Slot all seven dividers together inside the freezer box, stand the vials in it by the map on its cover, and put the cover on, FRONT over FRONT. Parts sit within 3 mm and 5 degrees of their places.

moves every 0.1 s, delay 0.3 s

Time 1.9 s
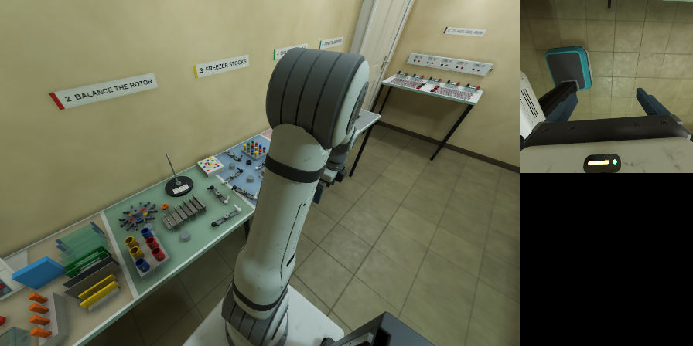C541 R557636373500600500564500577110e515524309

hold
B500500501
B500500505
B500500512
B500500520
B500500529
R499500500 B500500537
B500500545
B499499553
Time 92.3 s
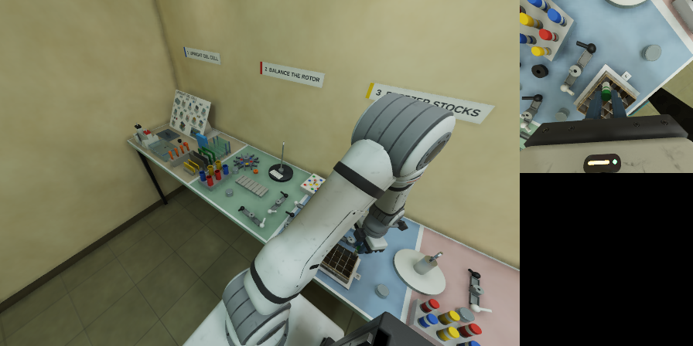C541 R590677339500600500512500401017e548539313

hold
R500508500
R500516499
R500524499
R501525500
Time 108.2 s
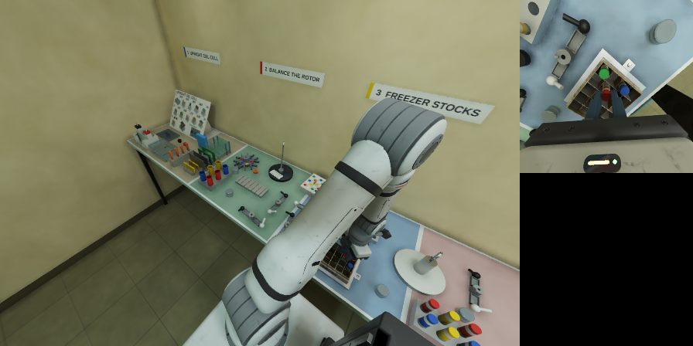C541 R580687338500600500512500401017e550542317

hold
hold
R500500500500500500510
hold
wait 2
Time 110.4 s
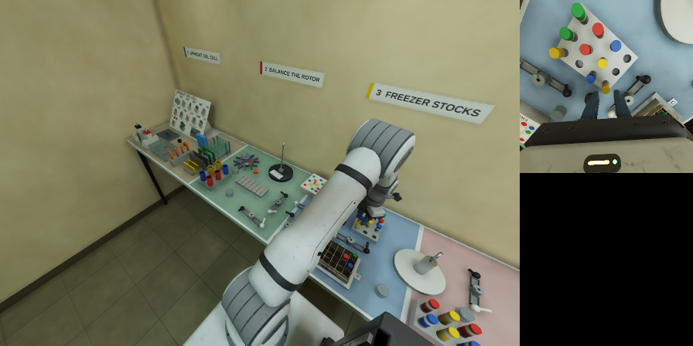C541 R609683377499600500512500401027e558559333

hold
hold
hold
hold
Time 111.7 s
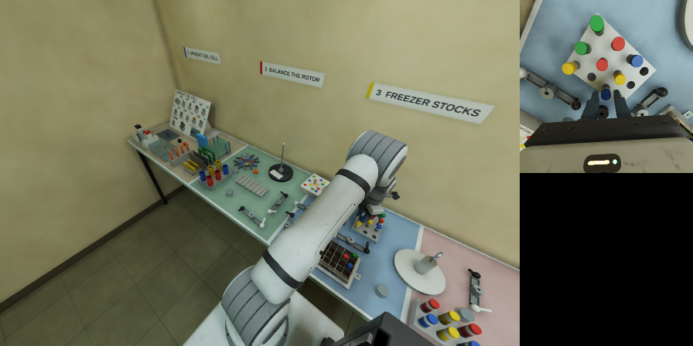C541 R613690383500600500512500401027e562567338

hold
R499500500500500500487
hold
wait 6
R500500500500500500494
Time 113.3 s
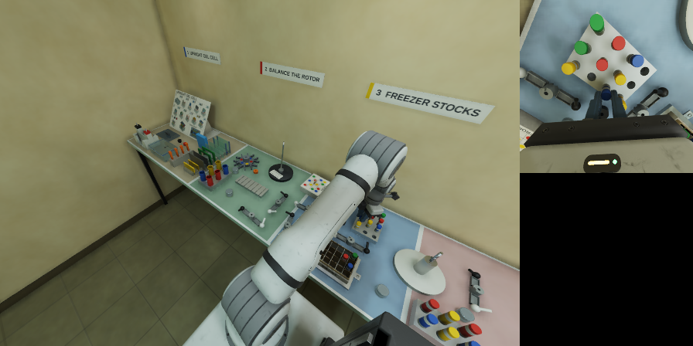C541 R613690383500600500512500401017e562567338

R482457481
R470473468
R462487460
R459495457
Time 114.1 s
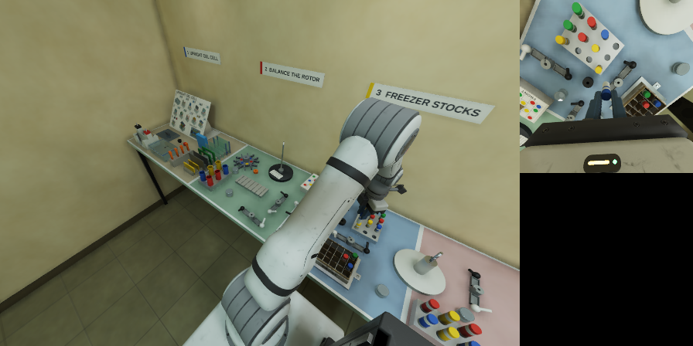C541 R599666368500600501512500401017e547543324

R476524475
R488531488
R496528496
R499517499
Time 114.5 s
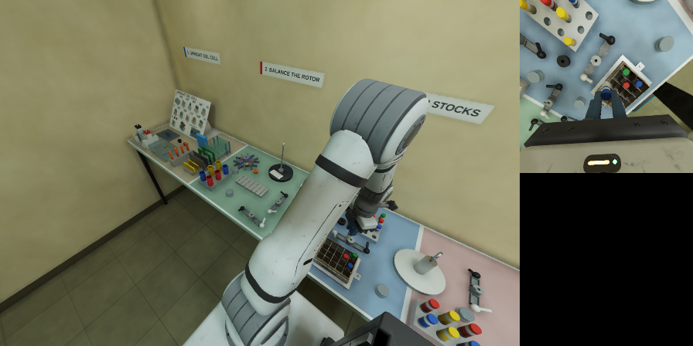C541 R583667350500600501512501401017e539534315

R500507500
hold
R500500500
hold
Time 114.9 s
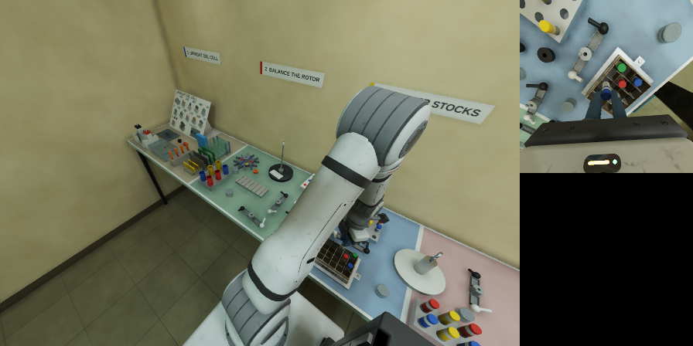C541 R579678347500600500512500401017e543538318

hold
R500507500
R500515500
R500523501
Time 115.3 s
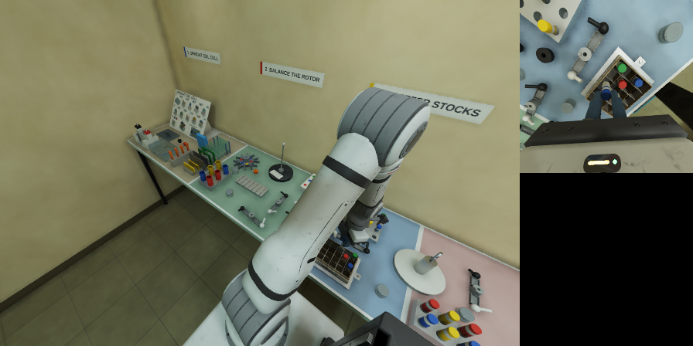C541 R579678347500600500512500401017e544538318

R500525501
R499521500
R500514500
R500507500
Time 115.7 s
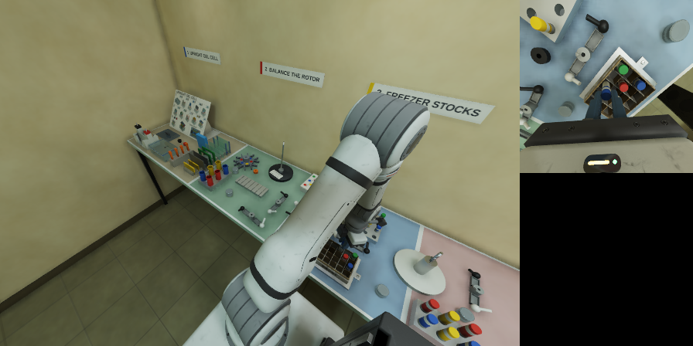C541 R579685347500600500512500401017e548543322

hold
hold
R500500500500500500510
hold
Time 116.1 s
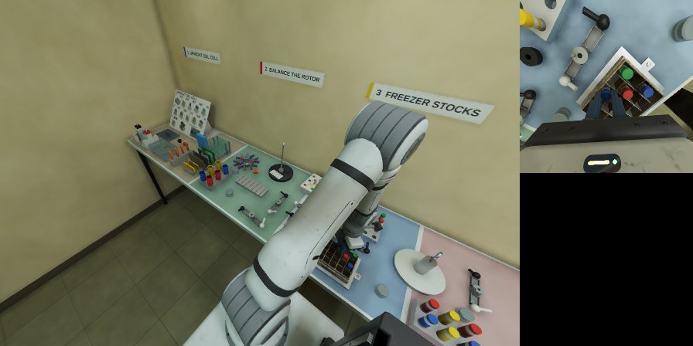C541 R579690347500600500512500401017e550545324

hold
hold
R500499500
R500492500
R502485502
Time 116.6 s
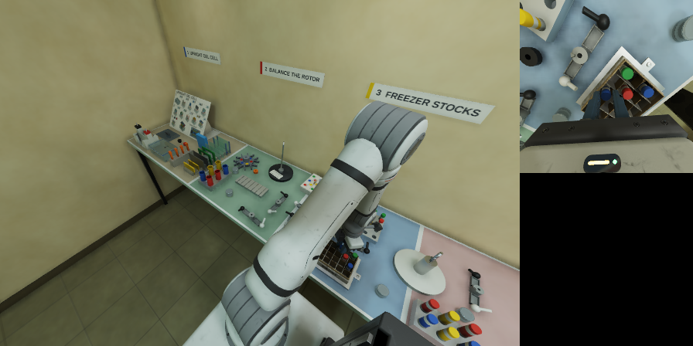C541 R579690347500600500512500401026e550545324

R512481512
R523483523
R533489533
R535495536
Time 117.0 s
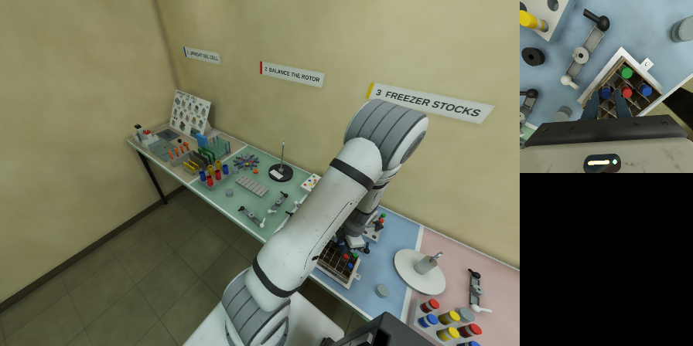C541 R580687347500600500512500401027e549544323

R537499537
R536500536
R533502533
R528503529
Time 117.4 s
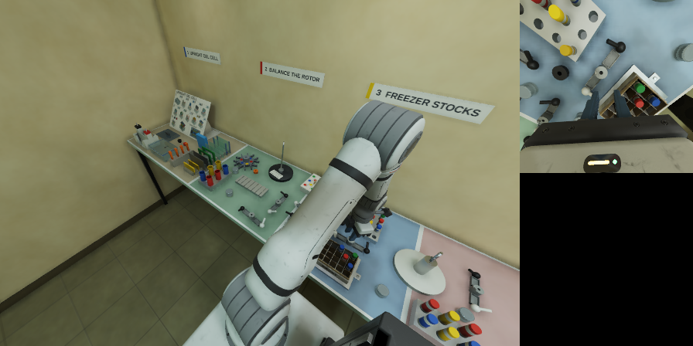C541 R591682359500600500512500401027e550546325

R520504520
R512505512
R505503505
R502501502
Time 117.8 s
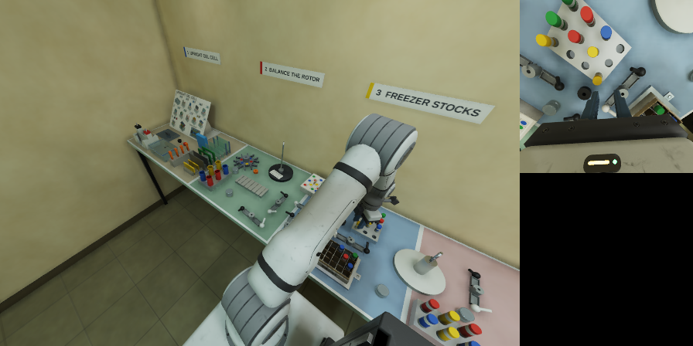C541 R604683372500600500512500401027e556555331

hold
hold
hold
R500506500
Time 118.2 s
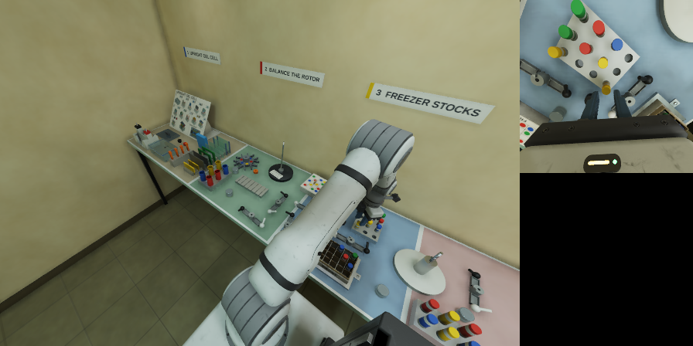C541 R607684375500600500512500401027e558558333

R501512500
R501515500
R501513500
R500508500
hold
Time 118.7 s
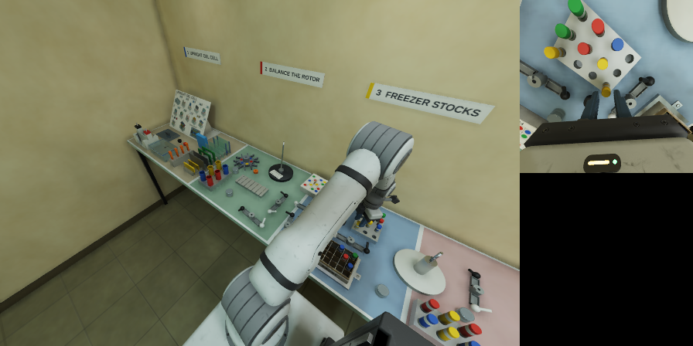C541 R607688375500600500512500401027e559560334

hold
hold
R500499500500499500487
hold
R500500500500500500500
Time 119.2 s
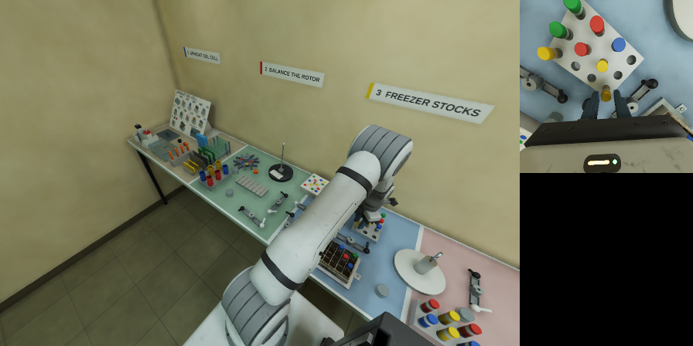C541 R607690375500600500512500401027e560562335

hold
R500494500500500500495
R499484500
R499469500
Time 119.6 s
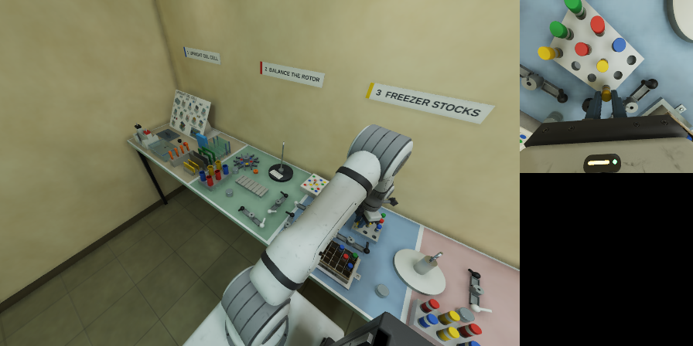C541 R607690375500600500512500401017e560562335

R499454499
R496449492
R488455479
R479471465
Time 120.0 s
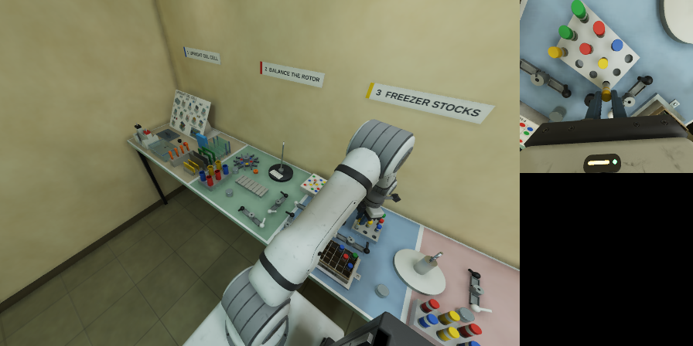C541 R607682375500600500512500401017e558558333

R473485456
R470496450
R470500448
R469500447
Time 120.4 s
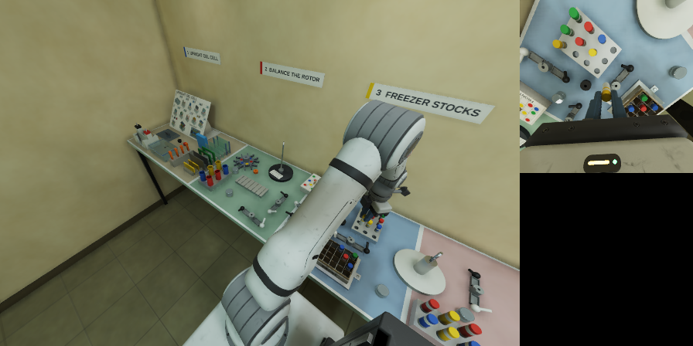C541 R602667366500600501512501401017e550545324

R469500448
R469500448
R469502448
R474510456
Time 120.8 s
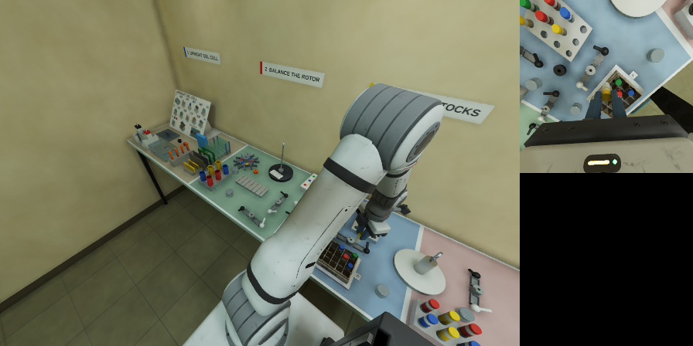C541 R590666345500600501512501401017e542535313

R483524471
R492531486
R498528495
R499516499
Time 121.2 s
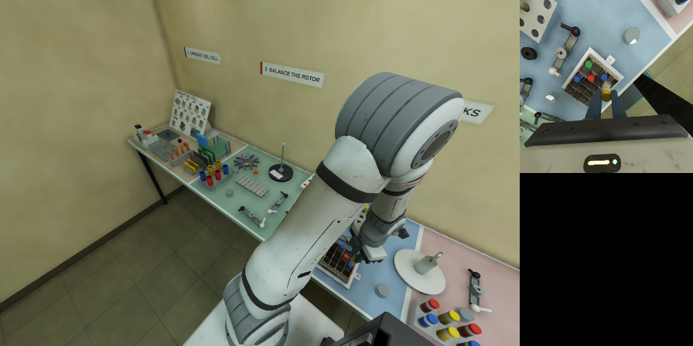C541 R579668326500600501512501401017e537529304

R500507500
hold
hold
hold
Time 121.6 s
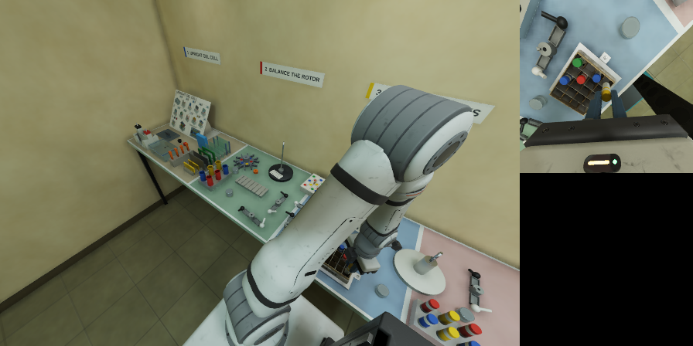C541 R577678324500600500512500401017e544534306

hold
R500507500
R501515499
R501523499500501500500
R501526500
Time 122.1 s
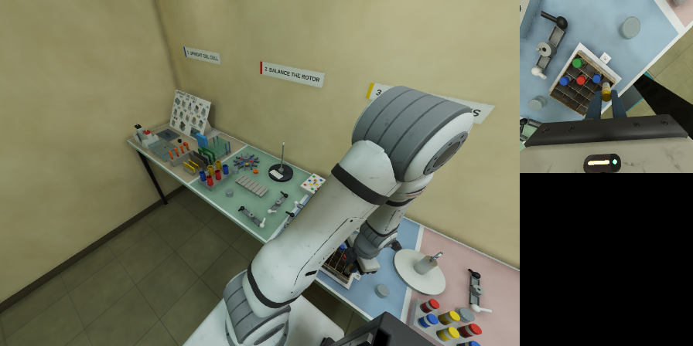C541 R578678324500600500512500401017e544534306

R499522500
R500514501
R500506500
R500502500
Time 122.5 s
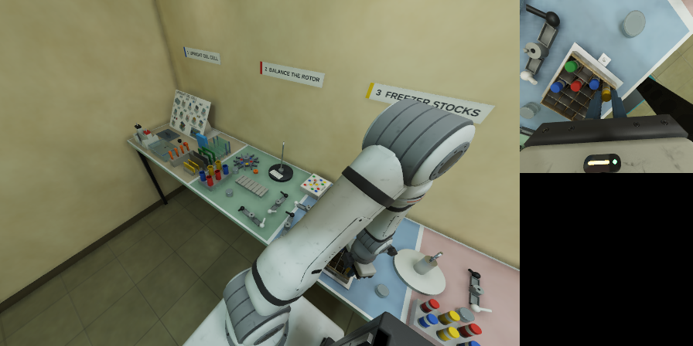C541 R578687323500600500511500401017e551539309

hold
hold
R500500500500500500510
hold
hold
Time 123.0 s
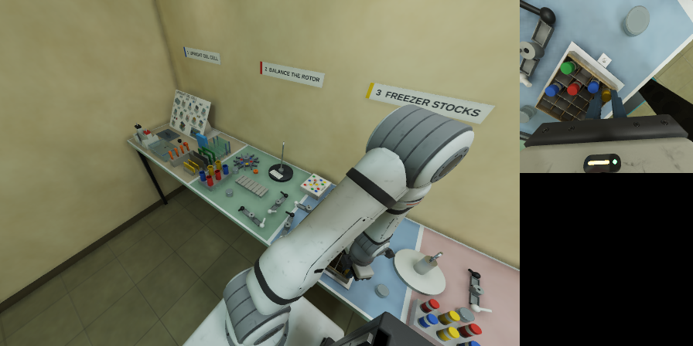C541 R578690323500600500511500401017e554542311

hold
R500494501
R500483501
R508477510
R521480526
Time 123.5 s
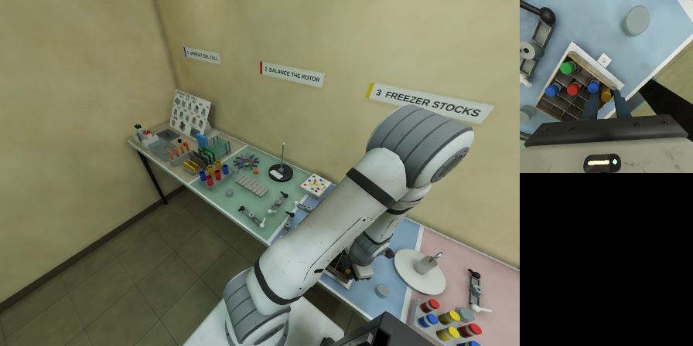C541 R578690323500600500511500401027e553541310

R533488542
R538495548
R538498548
R539499548
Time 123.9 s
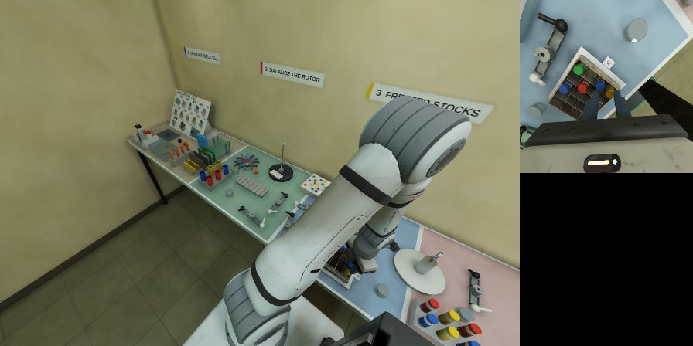C541 R583682330500600500511500401027e550539312

R539500549
R539500549
R538500549
R539499548
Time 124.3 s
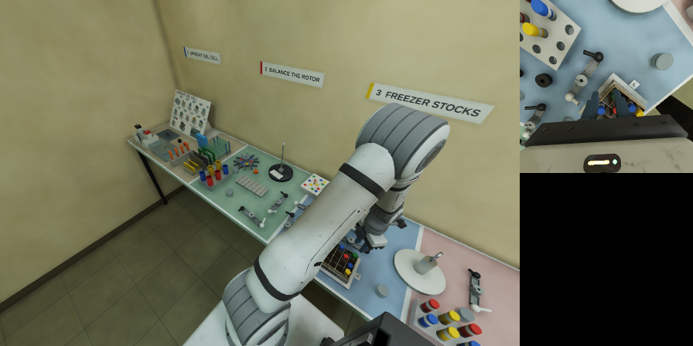C541 R596681347500600500511500401027e553545319

R538500548
R539500548
R538501547
R536502545
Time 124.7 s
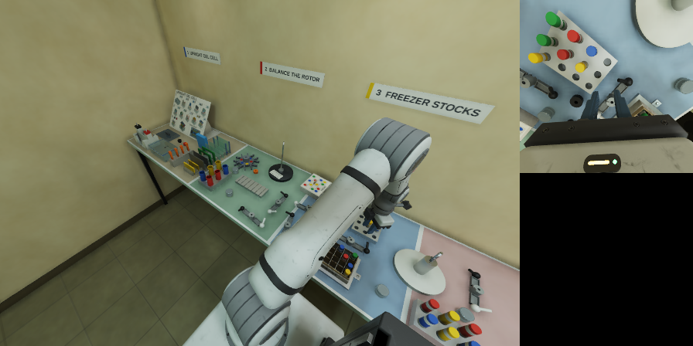C541 R612682366500600500511500401027e560556328

R529504537
R520507525
R510507512
R504504504
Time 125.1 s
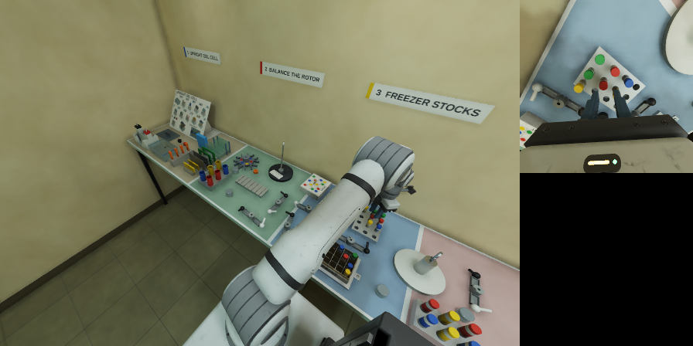C541 R627682385499600500511500401027e566572337

R501500501
hold
hold
hold
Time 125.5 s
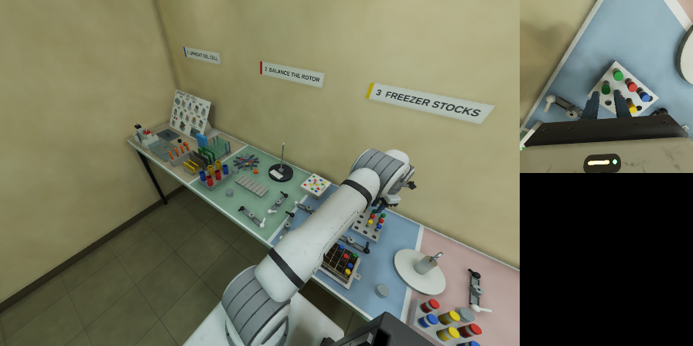C541 R632684392500600500511500401027e569581340

R500506500
R500512501
R500515501
R500512501500499500500
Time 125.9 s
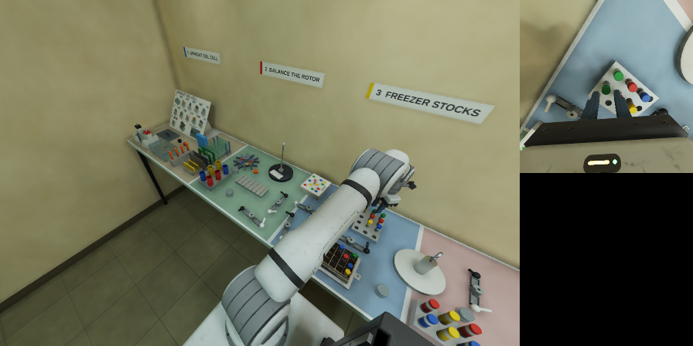C541 R632684392500600500511500401027e569581340

R500507500
hold
hold
hold
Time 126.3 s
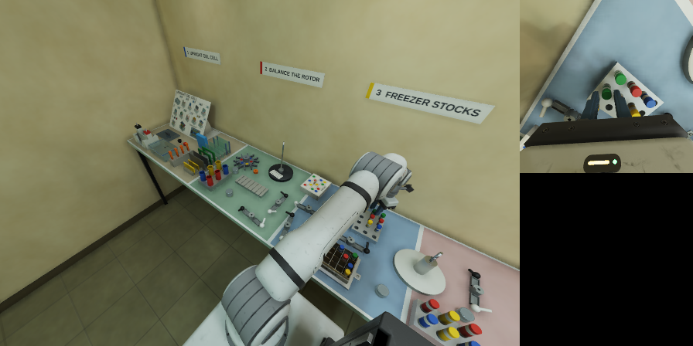C541 R632690392500600500512500401027e570584341

R500500500500500500487
hold
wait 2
R500499500500500500494
hold
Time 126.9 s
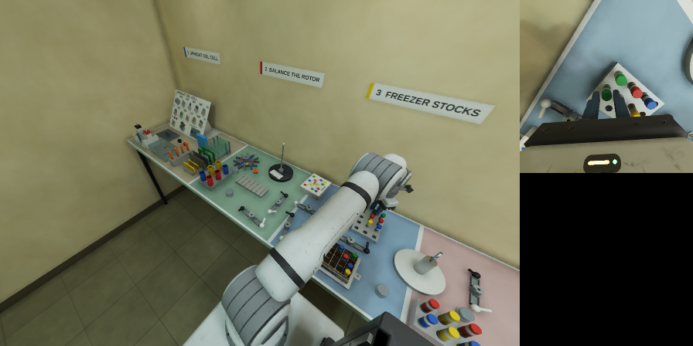C541 R632690392500600500512500401020e570584341

R500494500
R500484500
R500468500
R499452499
R492448492
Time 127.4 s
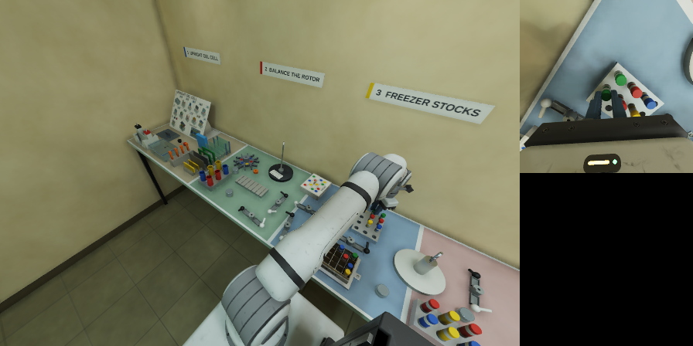C541 R632689392500600500512500401017e570584341

R479458478
R467475465
R461488458
R459496455
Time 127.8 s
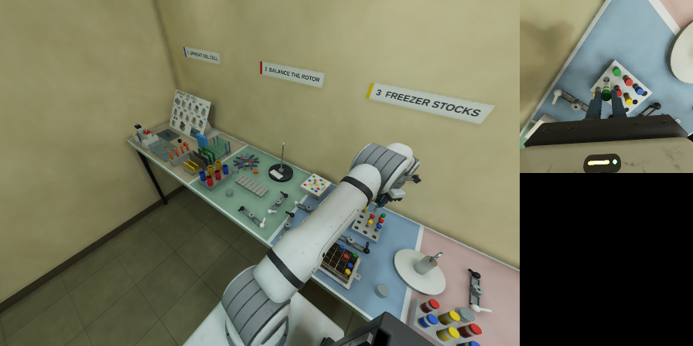C541 R631673391500600500512500401017e566574338

R458499455
R458500454
R457500455
R458501455
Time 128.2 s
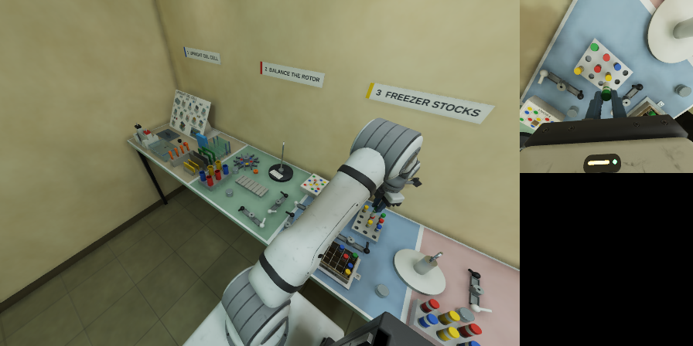C541 R615666374500600500512500401017e555550326

R458500455
R458500455
R458500455
R458501455
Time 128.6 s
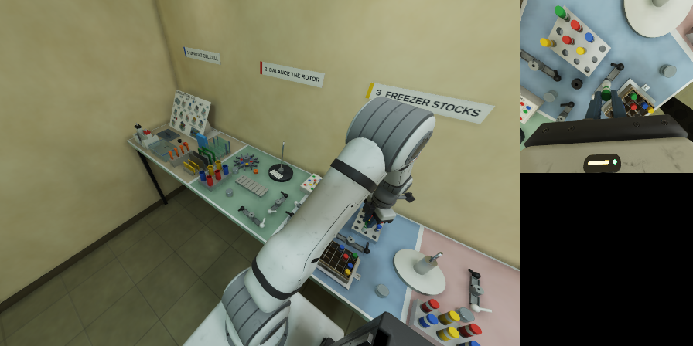C541 R601666358500600501512501401017e548541319

R458501455
R464509462
R475523473
R487530486
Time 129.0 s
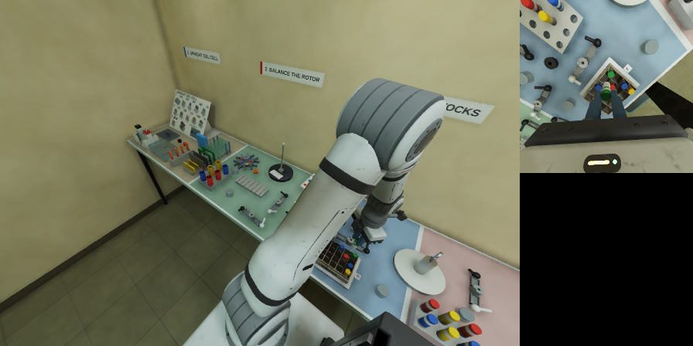C541 R584666340500600501512501401017e538532309

R495527494
R499517498500501500500
hold
hold
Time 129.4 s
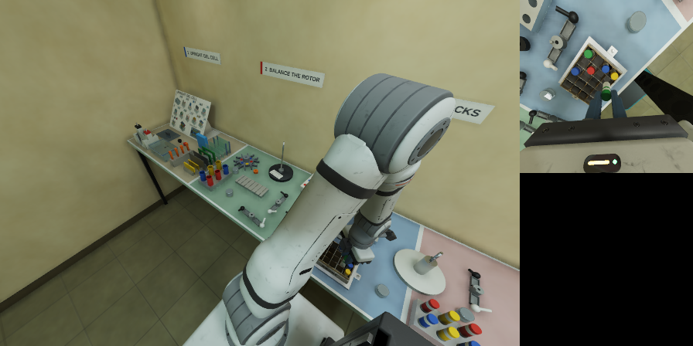C541 R573674328500600500512500401017e538531306

hold
hold
hold
R499508501
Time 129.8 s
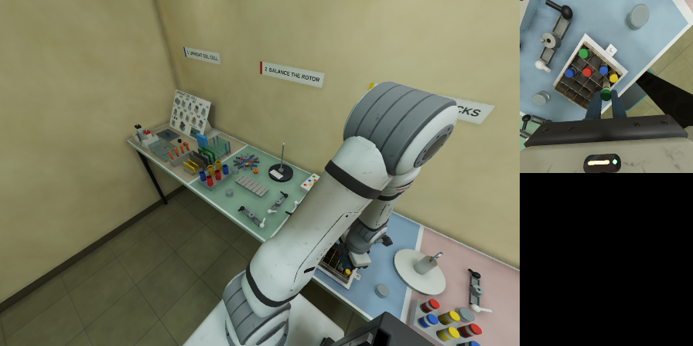C541 R573678327500600500511500401017e542533308

R499516501
R499524501
R500525500
R500521500
R501514500
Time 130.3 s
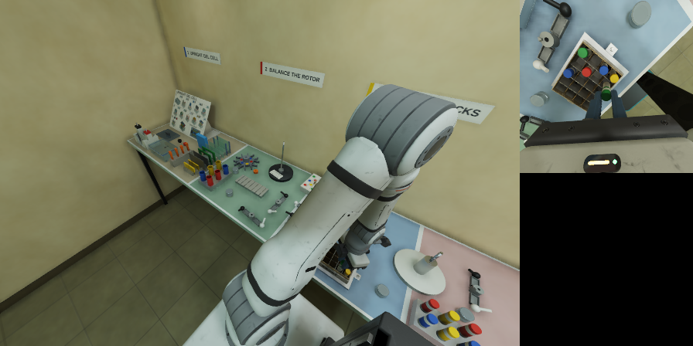C541 R572681328500600500511500401017e544535310

hold
R500502500
hold
hold
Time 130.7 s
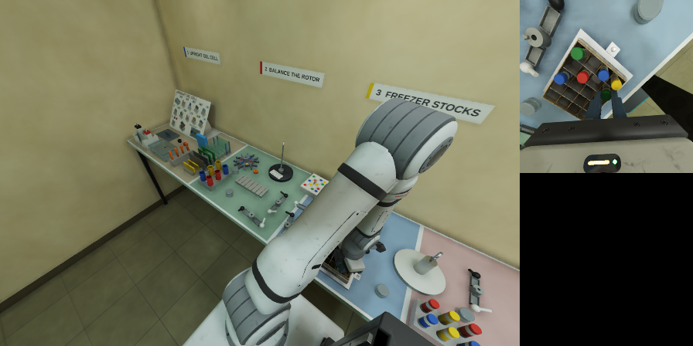C541 R572689328500600500512500401017e551541314

R499501500500500500510
hold
hold
hold
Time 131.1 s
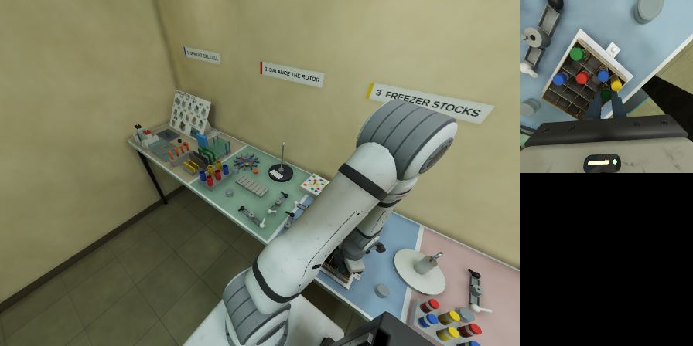C541 R573690328500600500511500401017e551541314

hold
hold
R501495500
R501486501
R508480509
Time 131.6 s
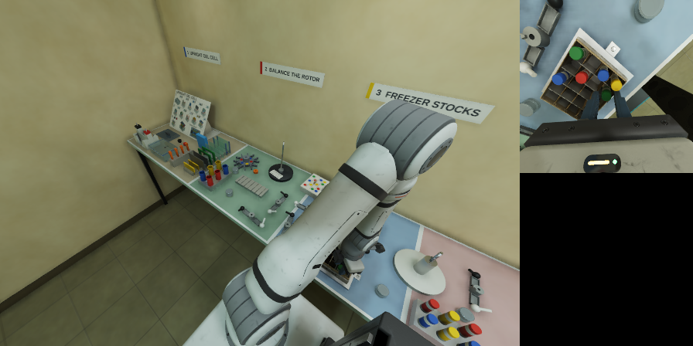C541 R572690328500600500511500401027e551541314

R521482523
R534488535
R540494540
R540498540
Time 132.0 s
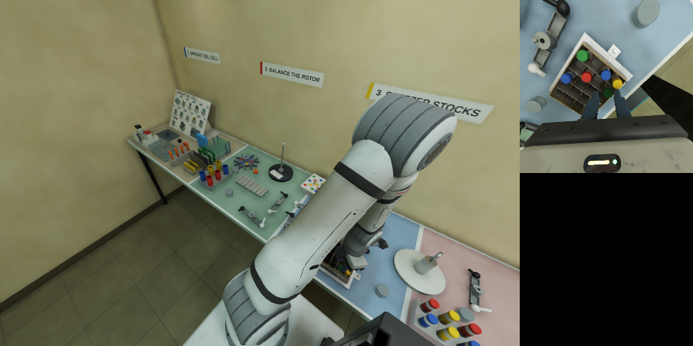C541 R575684330500600500511500401027e548538313

R540499541
R540500541
R541500541
R540500541
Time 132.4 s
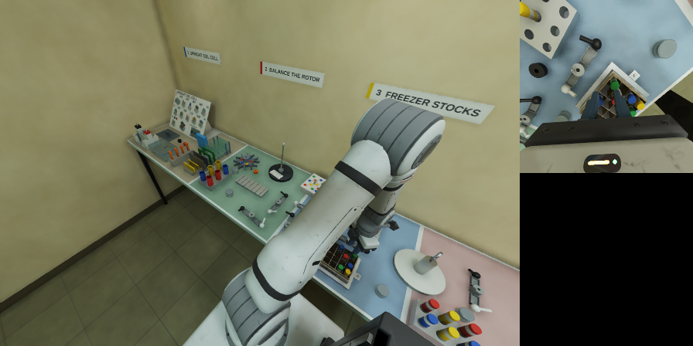C541 R592682347499600500511500401027e552544320

R540499541
R539500540
R537502536
R529504529
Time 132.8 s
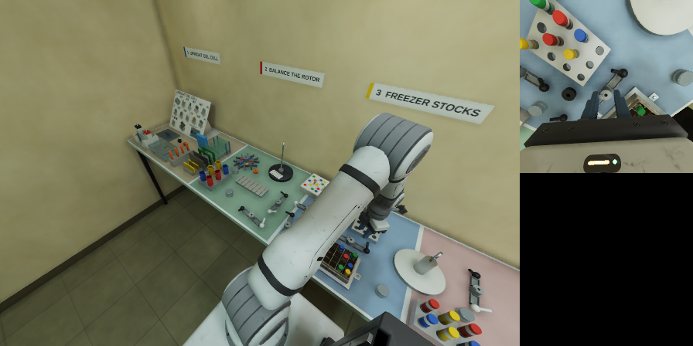C541 R606682362499600500511500401027e557551325

R519505520
R510504511
hold
hold
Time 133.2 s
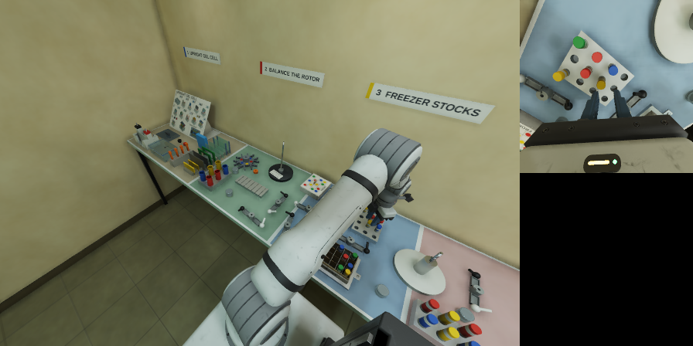C541 R619684375499600500511500401027e563562332

hold
hold
hold
R499505500500499500500
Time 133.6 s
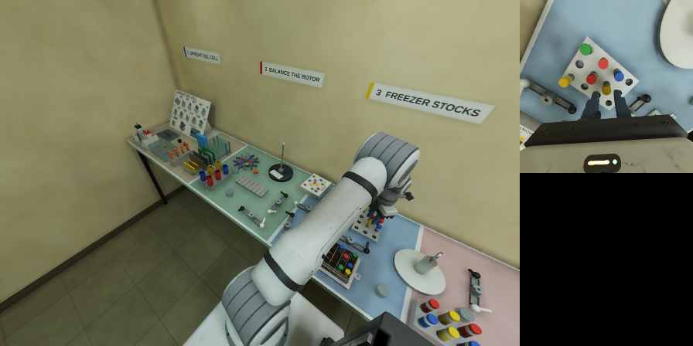C541 R621684377500600500511500401027e564565333

R499511499
R499515499
R500513500
R500508500
hold
